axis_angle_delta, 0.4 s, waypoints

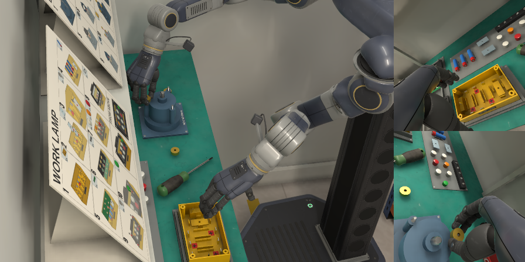R 518 -219 881, -1 -1 -100, 72 70 -1, 15, tips 17 32 124, 23 61 125, 5 62 124, -10 40 61, -21 40 54. L 425 247 939, 0 0 -100, -100 0 0, 96, tips 15 12 123, 21 -106 124, 4 -106 125, -13 -107 122, -28 -104 102. Base. Camera 794 1168 2146, -21 -68 -70, -96 27 3

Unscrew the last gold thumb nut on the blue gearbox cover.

right position: 0.2 -0.1 0.1; rotation: 0.03 -0.02 1.00 25.8; gripper: 0.1; thumb: -0.3 1.2 -0.4; index: -0.1 -0.5 -0.2; middle: 0.0 -0.5 -0.2; ring: 0.0 0.1 -0.3; little: 0.0 0.1 -0.3
left position: 0.0 0.0 0.0
base: 0.0 0.0 0.0
